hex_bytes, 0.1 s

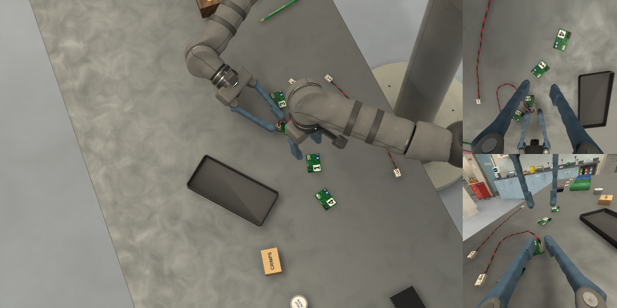R -29 1651 717, 73 34 -59, -63 0 -78, 21. L 48 1597 629, 0 100 0, -75 0 -66, 46. Camera 1686, -8 93 36, 100 9 0

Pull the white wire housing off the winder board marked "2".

7E7803825800800800D49800800800800800800A07
